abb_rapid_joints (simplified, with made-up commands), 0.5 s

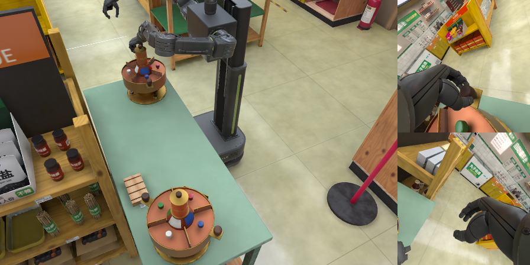R joints 153 53 -132 108 94 -72 57, 510 -278 393, 0 -1 -100, 98 -20 0, 28, tips 13 19 104, 20 60 105, 6 60 105, -8 34 55, -18 32 50. L joints 103 -2 -102 99 64 -55 69, 424 -200 193, 2 -5 -100, -70 71 -5, 21, tips 13 -21 104, 20 -55 105, 5 -55 105, -8 -36 47, -18 -35 43. Torso joints 667. Base. Camera 767 1346 1170, -30 -61 -74, -90 43 1
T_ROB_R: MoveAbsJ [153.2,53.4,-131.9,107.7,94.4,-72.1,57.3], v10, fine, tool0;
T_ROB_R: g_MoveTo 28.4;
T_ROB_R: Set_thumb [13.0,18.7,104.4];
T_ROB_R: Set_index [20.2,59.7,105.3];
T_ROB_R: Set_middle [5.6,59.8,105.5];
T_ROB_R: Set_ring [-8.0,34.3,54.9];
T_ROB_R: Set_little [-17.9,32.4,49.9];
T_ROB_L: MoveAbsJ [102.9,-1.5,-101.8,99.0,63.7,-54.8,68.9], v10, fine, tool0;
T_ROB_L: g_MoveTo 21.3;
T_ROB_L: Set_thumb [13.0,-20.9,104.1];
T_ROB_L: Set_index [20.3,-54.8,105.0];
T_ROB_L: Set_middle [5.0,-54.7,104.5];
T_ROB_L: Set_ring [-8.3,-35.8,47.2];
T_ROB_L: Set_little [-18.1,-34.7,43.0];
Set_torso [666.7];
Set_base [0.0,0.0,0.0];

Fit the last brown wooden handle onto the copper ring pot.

T_ROB_R: MoveAbsJ [153.0,53.4,-131.9,107.5,94.3,-71.9,57.2], v10, fine, tool0;
T_ROB_R: g_MoveTo 28.3;
T_ROB_R: Set_thumb [12.9,19.4,104.4];
T_ROB_R: Set_middle [5.6,60.5,105.4];
T_ROB_R: Set_ring [-8.0,34.3,55.0];
T_ROB_R: Set_little [-17.4,32.4,49.2];
T_ROB_L: MoveAbsJ [100.1,-1.5,-101.7,98.7,61.1,-55.6,68.8], v30, fine, tool0;
T_ROB_L: g_MoveTo 6.3;
T_ROB_L: Set_thumb [15.3,-41.4,97.1];
T_ROB_L: Set_index [18.1,-41.9,100.4];
T_ROB_L: Set_middle [4.8,-47.1,101.6];
T_ROB_L: Set_ring [-8.4,-35.3,46.9];
T_ROB_L: Set_little [-17.6,-34.3,43.2];
Set_base [0.0,-0.1,0.0];
